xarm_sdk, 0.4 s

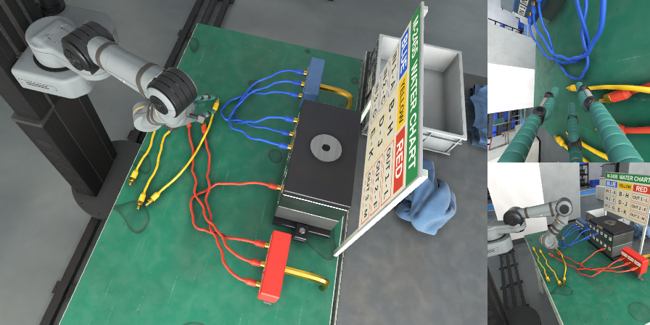R 469 100 60, 38 72 -58, 63 -66 -41, 43. Base. Camera 717 -647 1081, -6 48 -88, 97 23 6
arm.set_servo_cartesian([468.8, 100.0, 59.6, -144.4, -44.6, 16.9])
arm.set_gripper_position(283)
base.move(0.0, 0.0, 0.0)

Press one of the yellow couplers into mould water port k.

arm.set_servo_cartesian([471.1, 108.4, 54.2, -144.6, -44.6, 13.3])
